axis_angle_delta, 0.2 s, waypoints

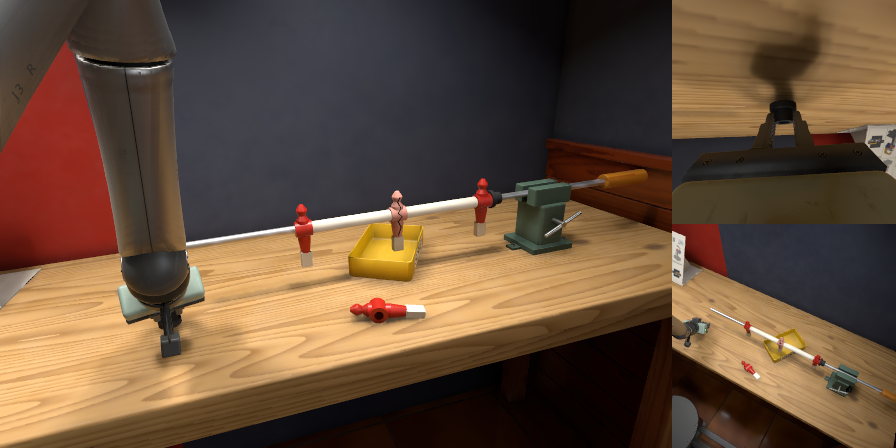R 531 -72 32, 70 19 -69, -26 96 -1, 24. Base. Camera -100 -237 383, 92 -20 -35, -24 -97 -7

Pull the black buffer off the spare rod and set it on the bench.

position: 0.0 0.0 -0.9; rotation: 0.86 -0.45 0.26 0.6; gripper: 5.0
base: 0.0 0.0 0.0
